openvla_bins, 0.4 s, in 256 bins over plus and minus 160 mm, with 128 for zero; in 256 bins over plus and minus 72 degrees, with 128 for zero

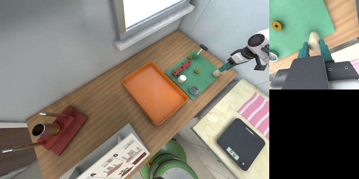R 566 -132 565, 0 36 93, 95 -29 11, 33. Base. Head -17 69. Camera 570, 0 -36 -93

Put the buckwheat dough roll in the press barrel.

128 125 121 128 128 128 85 128 128 128 128 128
